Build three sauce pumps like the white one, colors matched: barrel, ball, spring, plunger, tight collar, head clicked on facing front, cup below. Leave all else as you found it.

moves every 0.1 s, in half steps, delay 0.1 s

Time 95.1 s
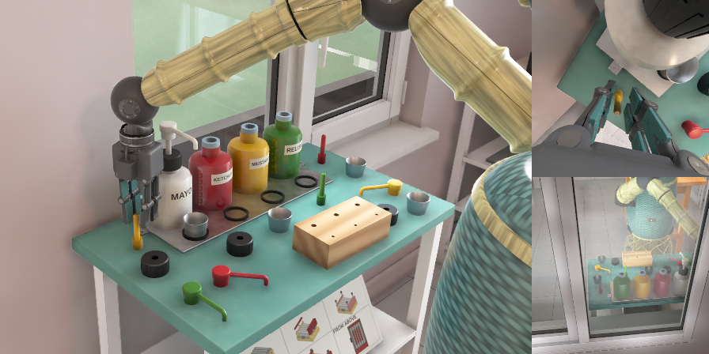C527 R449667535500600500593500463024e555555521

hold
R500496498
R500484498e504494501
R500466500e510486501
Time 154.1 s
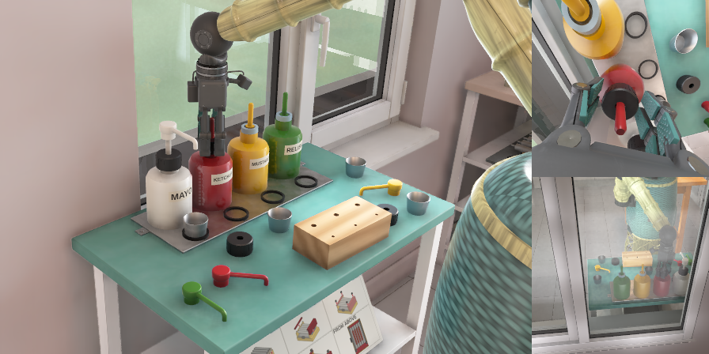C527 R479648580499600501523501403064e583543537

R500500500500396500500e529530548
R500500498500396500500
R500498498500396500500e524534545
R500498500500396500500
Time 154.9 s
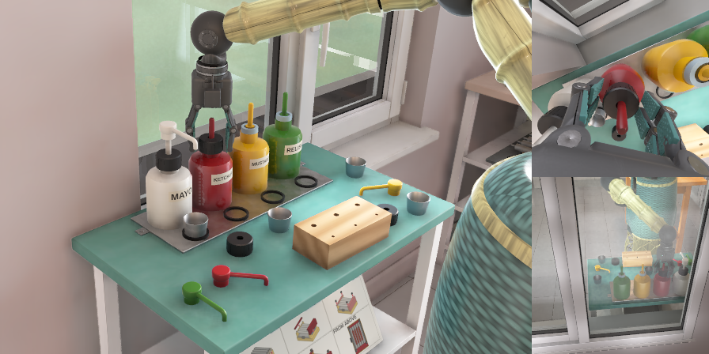C527 R479648580499600500598501521064e593556556

R500500500500396500500e514536530
R498500498500396500500
R500500500502396500500e512534527
R500500500502396500500
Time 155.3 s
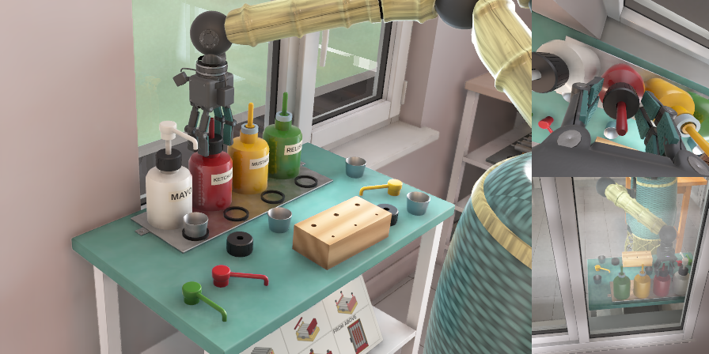C527 R480648580500600500555500583064e596563562

R500500498500396500500e510534525
R500500500500396500500
R500500500500404500478e507530519
R500500498500442500500
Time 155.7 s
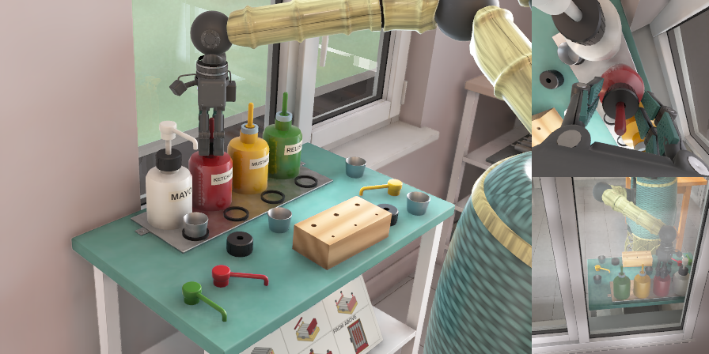C527 R480648580499600500481500598064e598570567

R500500498500488500500
R500500500500542500500
R500500498500584500500e494478485
R500500498500602500500
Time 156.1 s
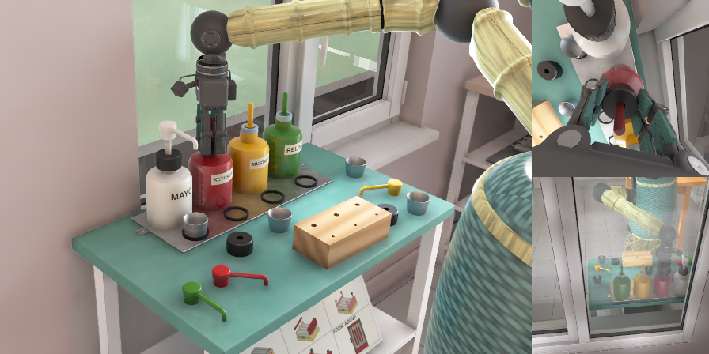C527 R480648580499600500486500599048e598571568

R500500498500606500493e491470479
R502500498500606500504
R502500498498606500500e488466475
R502500498498606500500
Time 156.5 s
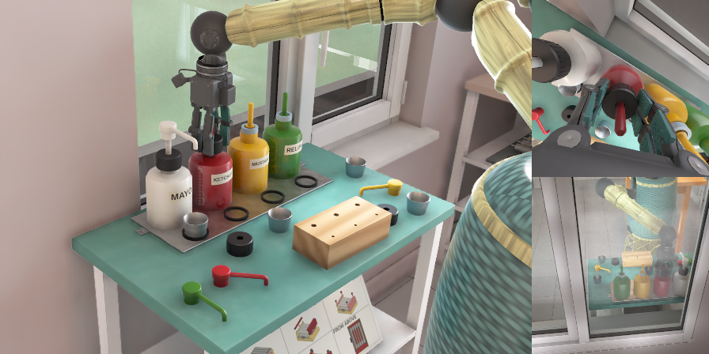C527 R479648580499600501559500581048e597564563

R501500496498606500500e486468472
R499500496498606500500
R499500496498606500500e484468470
R500500498498606500500
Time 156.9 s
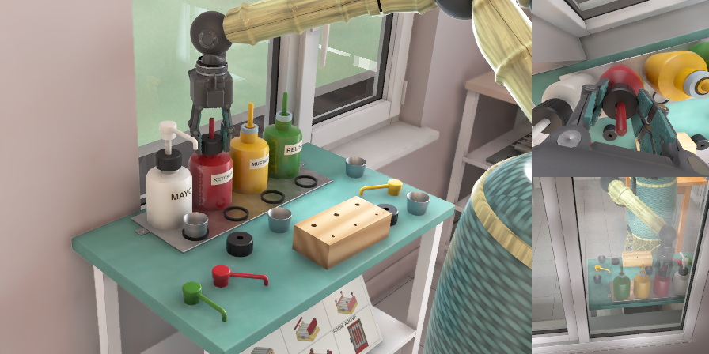C527 R480648580500600500599500517048e594557557

R502500498500606500500e483468466
R502500498500606500500
R500500498500606500500e478468459
R500500498500606500500
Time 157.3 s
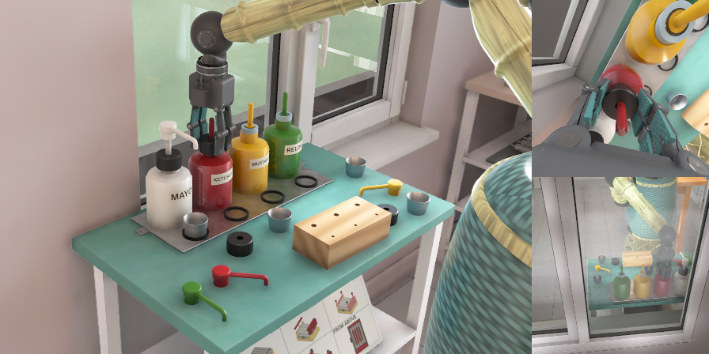C527 R480648580500600500582500443048e590550550

R500500498500606500500e476470455
R500500498500606500500
R500498500500598500500e473476453
R500498500500560500500
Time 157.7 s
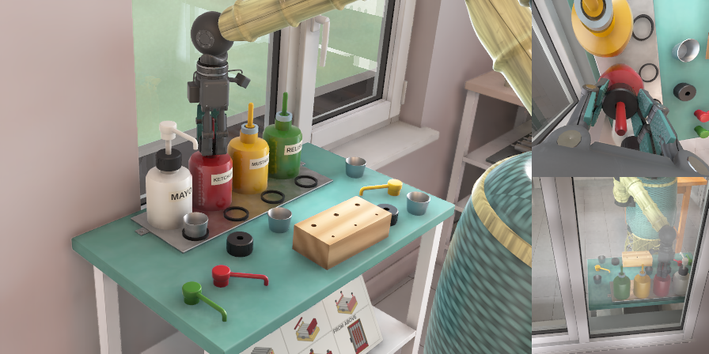C527 R479648580499600500518500402048e584544540

R500498500500522500500
hold
hold
R500498500500498500516
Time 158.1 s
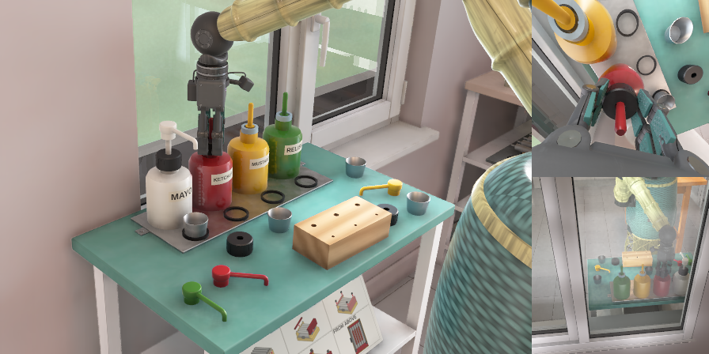C527 R479648580499600500500500400048e582542536

R500498500500488500500
R500498500500454500500
R500500498500418500500e526520541
R500502500500398500500
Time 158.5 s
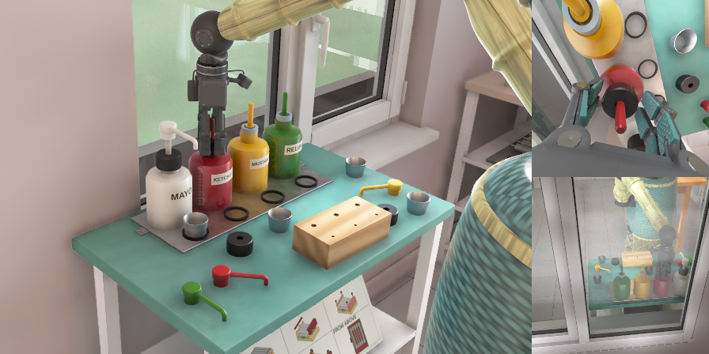C527 R479648580500600500523500403064e583543538

R500500500500396500500e529530548
R500500498500396500500
R500500498500396500500e524532543
R500500500500396500500
